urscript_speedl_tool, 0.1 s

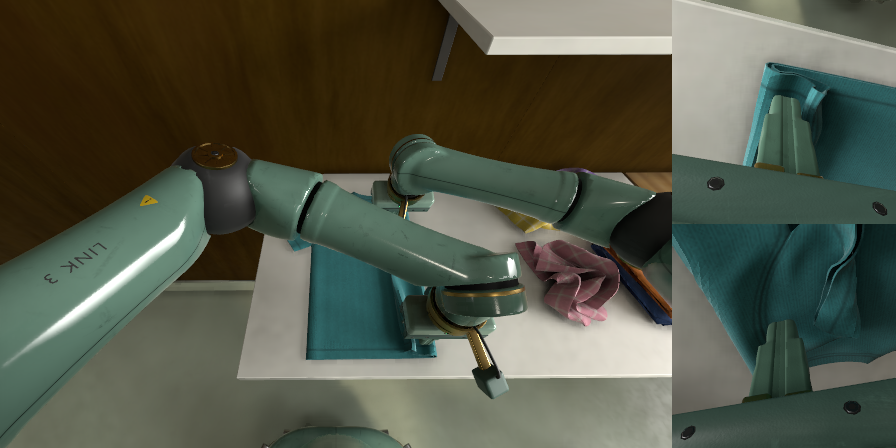R 126 468 390, 0 95 31, -100 0 0, 0. L 150 469 126, -1 100 1, -100 -1 0, 0. Base. Head 0 52. Camera 1263, 0 79 61, 100 0 0

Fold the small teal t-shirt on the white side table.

speedl(in_tool([0.017, -0.003, 0.041, 0.00, 0.00, 0.00]), a=5) # right
rq_move(255) # right
speedl(in_tool([-0.005, -0.002, 0.033, 0.00, 0.00, 0.00]), a=5) # left
rq_move(254) # left
set_base([0.000, 0.000, 0.00])
set_head([0.00, 0.00])
